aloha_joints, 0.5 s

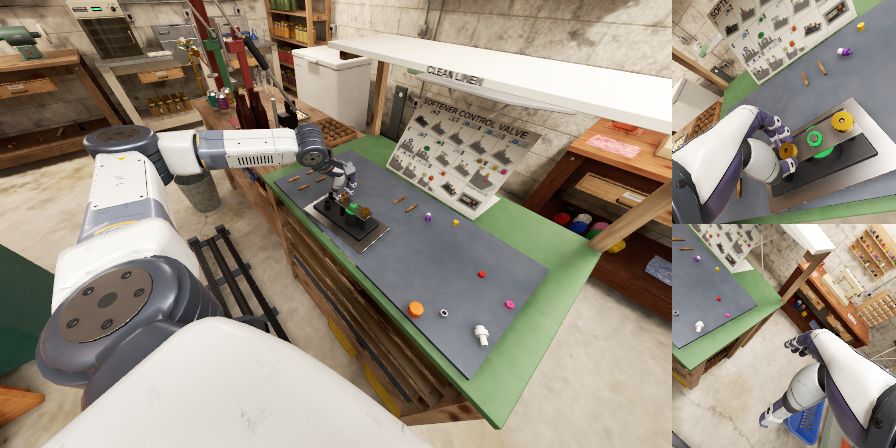R joints 72 111 -22 139 -68 86 -141, 289 -345 1195, 0 0 -100, 100 0 0, 96, tips 15 -12 123, 21 106 124, 4 106 125, -13 107 122, -28 104 102. L joints 91 74 -96 110 66 -54 39, 550 351 961, -1 0 -100, -100 9 1, 17, tips 16 -29 124, 24 -62 125, 7 -61 124, -10 -40 58, -21 -40 53. Torso joints 690. Base. Head 37 47. Camera 114 48 1402, 54 41 -73, 60 -80 0
[1.580, 1.297, -1.684, 1.928, 1.150, -0.948, 0.684, 0.18, 0.016, -0.029, 0.124, 0.024, -0.062, 0.125, 0.007, -0.061, 0.124, -0.010, -0.040, 0.058, -0.021, -0.040, 0.053, 1.257, 1.934, -0.392, 2.433, -1.190, 1.504, -2.469, 1.00, 0.015, -0.012, 0.123, 0.021, 0.106, 0.124, 0.004, 0.106, 0.125, -0.013, 0.107, 0.122, -0.028, 0.104, 0.102, 0.690, 0.000, 0.000, 0.000, 0.646, 0.820]

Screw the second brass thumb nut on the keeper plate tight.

[1.515, 1.253, -1.606, 1.635, 1.927, -0.947, -0.661, 0.03, 0.017, -0.056, 0.114, 0.022, -0.048, 0.120, 0.006, -0.050, 0.119, -0.010, -0.041, 0.057, -0.022, -0.042, 0.051, 1.263, 1.940, -0.405, 2.439, -1.194, 1.496, -2.471, 1.00, 0.015, -0.012, 0.123, 0.021, 0.106, 0.124, 0.004, 0.106, 0.125, -0.013, 0.107, 0.122, -0.028, 0.104, 0.102, 0.693, 0.000, 0.000, 0.000, 0.645, 0.820]
